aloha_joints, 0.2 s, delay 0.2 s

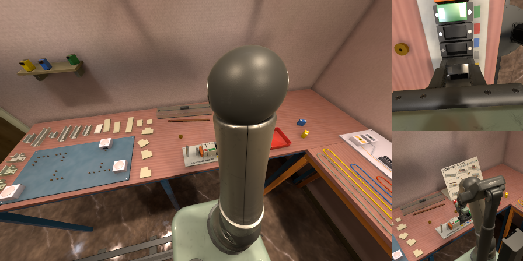R joints -34 14 -52 134 17 38 -121, 375 -85 56, 0 -2 -100, -100 -1 0, 35. Torso joints 474. Base. Head -12 49. Camera 8 135 633, 65 -13 -75, -20 -98 0
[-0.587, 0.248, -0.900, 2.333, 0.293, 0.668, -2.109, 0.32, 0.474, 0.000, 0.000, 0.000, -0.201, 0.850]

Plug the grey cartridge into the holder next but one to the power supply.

[-0.608, 0.264, -0.924, 2.343, 0.321, 0.655, -2.137, 0.00, 0.473, 0.000, 0.000, 0.000, -0.200, 0.850]
